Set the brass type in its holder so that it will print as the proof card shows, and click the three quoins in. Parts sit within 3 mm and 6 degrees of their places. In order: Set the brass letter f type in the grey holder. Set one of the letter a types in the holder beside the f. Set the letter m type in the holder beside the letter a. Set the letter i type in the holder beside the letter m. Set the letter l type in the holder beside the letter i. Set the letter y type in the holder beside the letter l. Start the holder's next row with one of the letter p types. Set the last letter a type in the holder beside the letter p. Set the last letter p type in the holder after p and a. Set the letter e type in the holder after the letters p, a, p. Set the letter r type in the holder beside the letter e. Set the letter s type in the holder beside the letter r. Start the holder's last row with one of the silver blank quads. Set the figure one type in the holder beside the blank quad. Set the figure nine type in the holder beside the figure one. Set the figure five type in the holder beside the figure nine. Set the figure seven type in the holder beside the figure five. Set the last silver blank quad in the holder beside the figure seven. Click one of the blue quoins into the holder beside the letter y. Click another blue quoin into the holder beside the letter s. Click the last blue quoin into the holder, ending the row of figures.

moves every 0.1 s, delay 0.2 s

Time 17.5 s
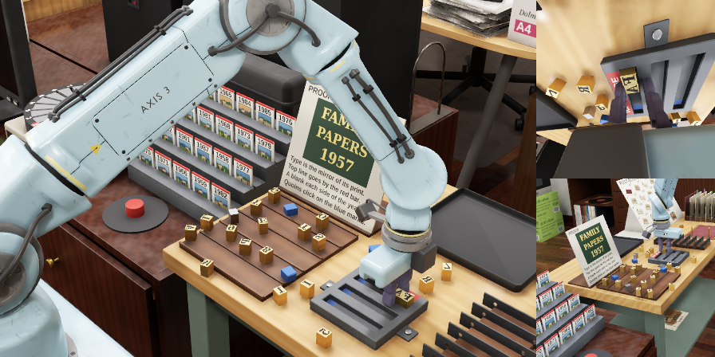C532 R547691475500600500429500430022e495576466

R496484502
R490486503500499500500
R478491506500497500500
R463497511500495500500
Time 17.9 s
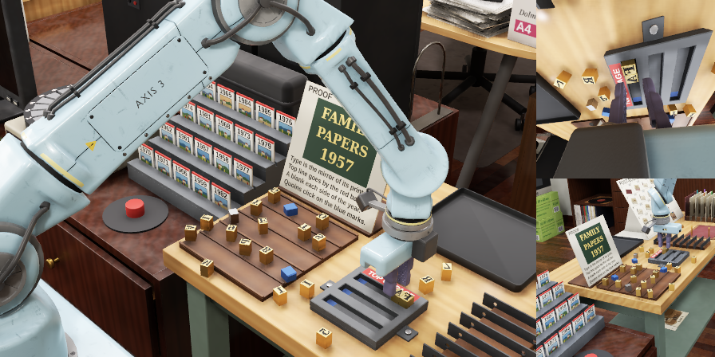C532 R546685475500600500429500430022e491572466

R451500516500494500500
R444500518500494500500
R442500518500494500500
R442500518500493500500
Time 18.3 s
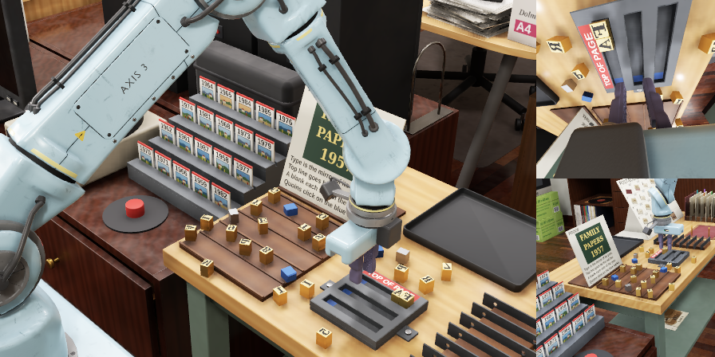C532 R528684480500600500434500424022e481564469

R442501518500493500500
R442502518500494500500
R443504518500494501500
R444506517500493501500
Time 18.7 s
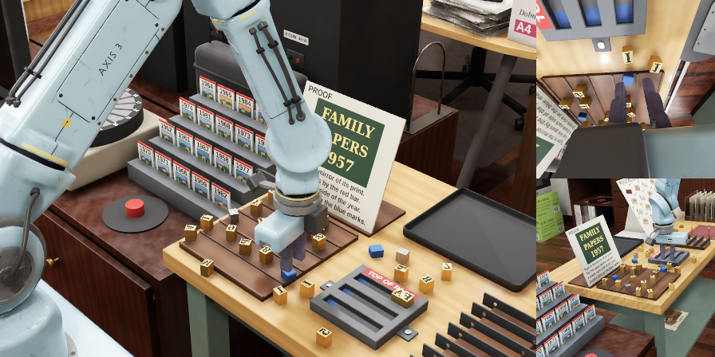C532 R503684488501600500442501418022e469557475

R452506515500494500500
R465505511500496500500
R479504507
R490503503
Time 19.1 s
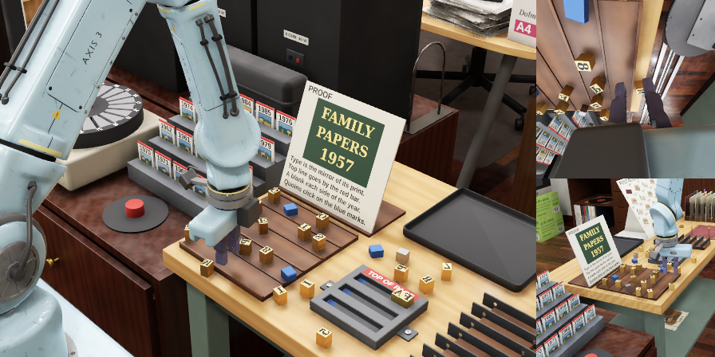C532 R480686494501600500450500413022e459556480

hold
hold
hold
hold
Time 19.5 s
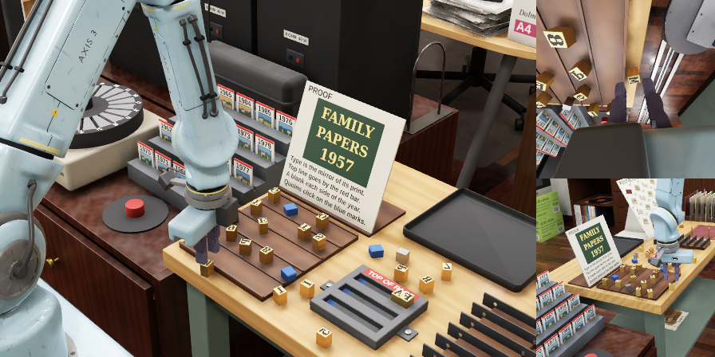C532 R476687495500600500451500413022e459557481

R500502500500499500500
R500505499
R500510499500499500500
R500513499
R500511499
